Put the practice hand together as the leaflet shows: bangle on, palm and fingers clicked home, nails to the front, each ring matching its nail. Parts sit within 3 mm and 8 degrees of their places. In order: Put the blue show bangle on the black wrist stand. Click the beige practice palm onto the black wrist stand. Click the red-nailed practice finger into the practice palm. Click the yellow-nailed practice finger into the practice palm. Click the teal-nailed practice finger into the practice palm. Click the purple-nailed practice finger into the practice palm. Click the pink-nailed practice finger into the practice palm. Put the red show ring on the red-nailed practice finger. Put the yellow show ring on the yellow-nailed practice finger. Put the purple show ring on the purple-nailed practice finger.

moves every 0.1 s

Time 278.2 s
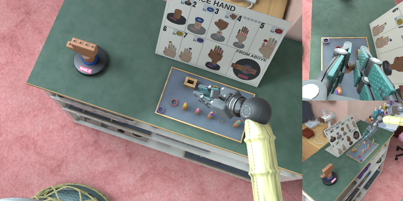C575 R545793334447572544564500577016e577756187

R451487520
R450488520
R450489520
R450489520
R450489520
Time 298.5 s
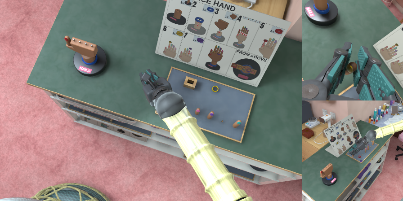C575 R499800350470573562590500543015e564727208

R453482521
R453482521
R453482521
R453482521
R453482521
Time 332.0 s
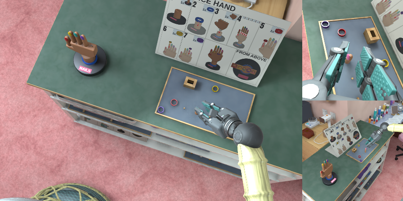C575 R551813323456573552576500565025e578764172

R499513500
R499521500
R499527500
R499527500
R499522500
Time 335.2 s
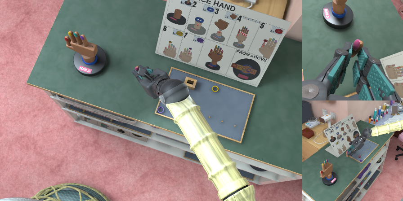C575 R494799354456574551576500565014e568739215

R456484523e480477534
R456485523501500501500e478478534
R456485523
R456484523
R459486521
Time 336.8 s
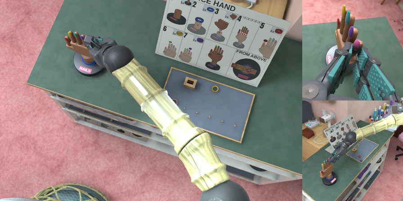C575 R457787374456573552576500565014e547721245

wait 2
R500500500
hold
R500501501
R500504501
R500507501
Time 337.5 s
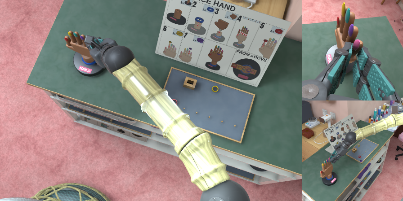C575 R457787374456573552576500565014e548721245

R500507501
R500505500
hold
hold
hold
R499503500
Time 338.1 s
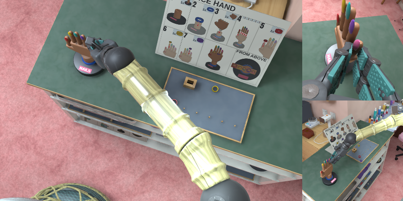C575 R457790374456573552576500565014e548722245

R499507500
R500509500
R500510500e498499502
R500510500
hold
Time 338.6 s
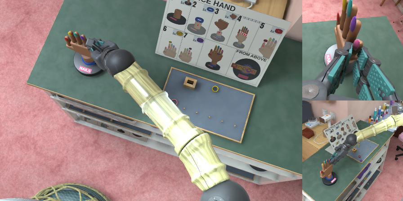C575 R457791374455572553576499565014e548722245

R500505500
R500502500
R500500500
R500499500
R500498500499500499500
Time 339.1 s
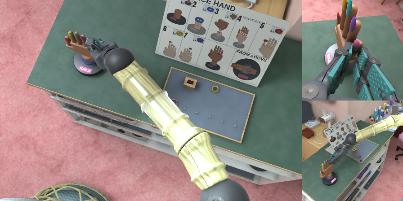C575 R457791374456573552576500565014e547722245

hold
hold
R500499500
R500500500500500500510
hold
hold
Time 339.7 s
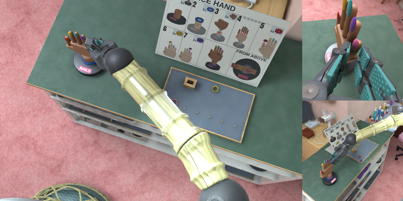C575 R457791374456573552576499565024e547721245

hold
R500500499
R501496497
R505493494498501500500
R516496488495505499500
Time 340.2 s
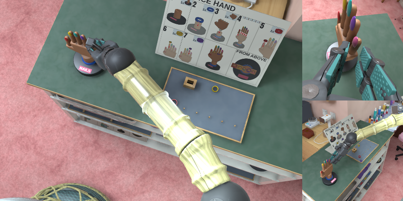C575 R458789373456574551576500565024e548721244

R527503483492508497503
R534510481490509496500
R537516483488510496504
R539520484487511496500e498489488
R539521484488512495500
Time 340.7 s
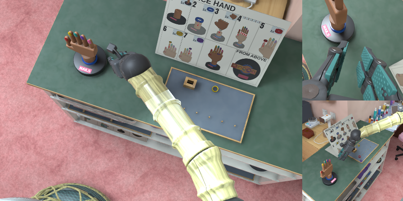C575 R479797362471586541588507547028e549715235

R538521485488512495500
R538522485487512495504
R539523486487511495500
R539523485487511495500
R538522485487512495500
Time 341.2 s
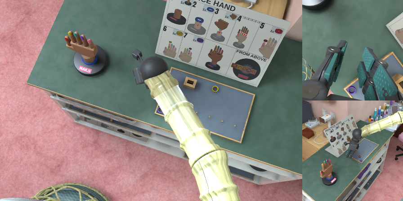C575 R500809353486596524596508525032e548713232

R538522485487512494503
R538522485487511494500
R537522485487511495500e495498508
R536520486488511496500
R532518487489510496500
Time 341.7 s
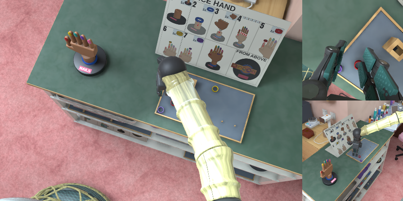C575 R521820345497600503600503503035e547713235

R524514491492507496500
R515509494495505497500
R507504497497503498500
hold
hold
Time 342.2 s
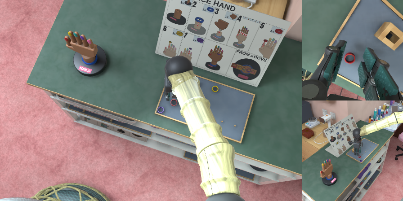C575 R526824343500600496600500497035e546714237

hold
hold
R500506499
R500511498
R500515498
R499516498
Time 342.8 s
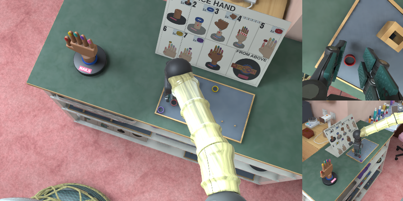C575 R526828342500600496600500497035e547715238

R499514499
R500509500
R500505500
hold
hold
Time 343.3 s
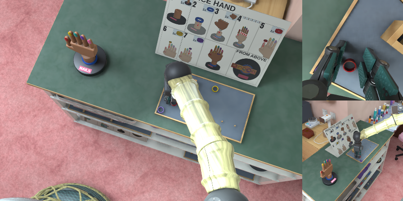C575 R526833342500600496600500497035e547717240

R499499500500500500486
hold
hold
R500500500
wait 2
R498491500
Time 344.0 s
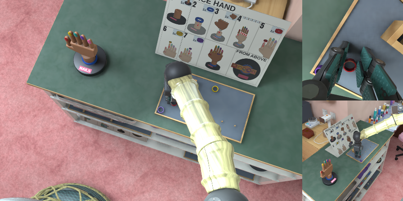C575 R526833342500600496600500497025e547717240

R495481500500499500500
R488470502500497500500
R480463505500496500500
R472462509499494500500e483482504
R466462513499492500500
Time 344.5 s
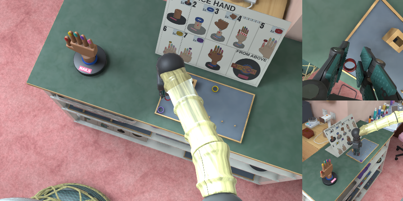C575 R518817344500600497600500503025e543710238

R462465516499490500500
R460469516499490500500
R460472517499490500500
R458472518499489500500
R458473518500489500500
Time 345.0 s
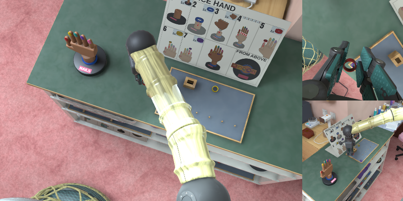C575 R496799353502600495597499523025e531704247

R458473518500489500500
R458473518499489500500
R458473519499489499500
R458473519500489500500
R458473518500490500500e472494519
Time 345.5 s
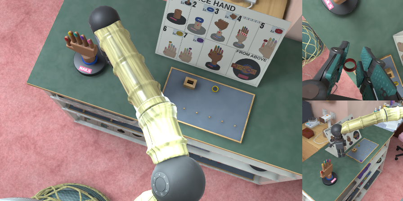C575 R475786363504600494591499541025e518701258

R460473517500490500500e470494519
R459473518499489500500
R458474518499489500500
R458474518500489500500
R458475519500489499500
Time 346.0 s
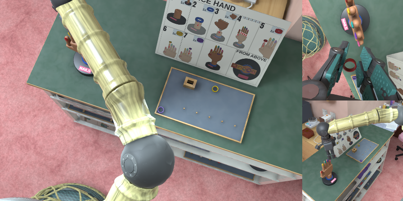C575 R450769374505600494579500561025e502699269

R457479520500489499500
R457491521499489500500
R460504521499489500500
R470523520500492500500e475514522
R479537517501494500500
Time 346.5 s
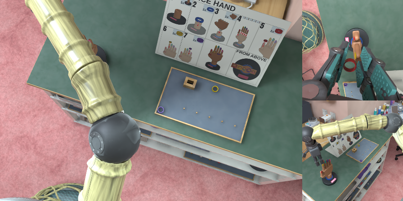C575 R429768385507600494566500575025e484705283

R490544511
R498543508500499500500
R501534505500499500500
R501521503
R500509500
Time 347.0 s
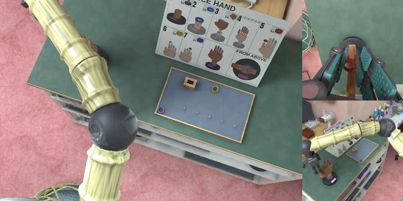C575 R426786389507600494563500578025e483713290

R500502499
hold
R500500500
R500501500
R501503500
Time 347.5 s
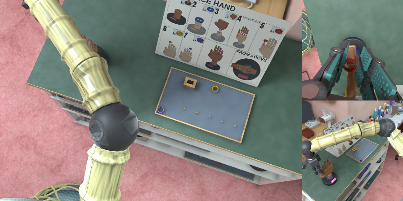C575 R426788389507600494563500578025e484713290

R501506499
R501508500
R500510500
R500514500
R500517500
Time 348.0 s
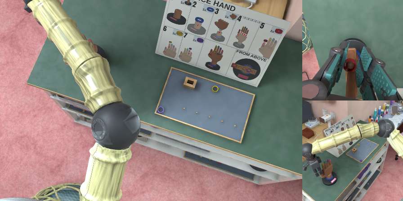C575 R426794389507600494563500578025e485715291

R500519500
R500520500500499500500e500505503
R499518500
R499515500
R500512500
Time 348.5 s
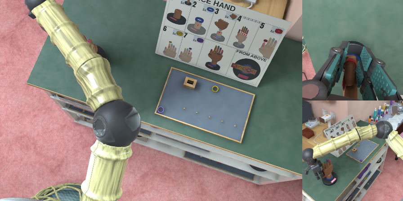C575 R427804389508600494562500578025e485718293

R500508500
R500504500
hold
hold
R499501500
R499500500500500500510
